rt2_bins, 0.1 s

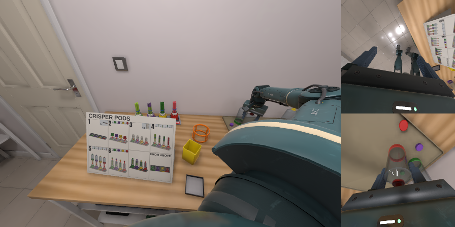R 194 -811 114, -1 -20 -98, 100 0 -1, 58. L 473 236 385, 0 0 -100, 0 -100 0, 110. Base. Head -41 36. Camera 96 -58 569, 61 -53 -59, -66 -75 0

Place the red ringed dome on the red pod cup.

0 127 133 146 128 128 128 132 128 128 128 128 128 128 0 128 128 128 128 128
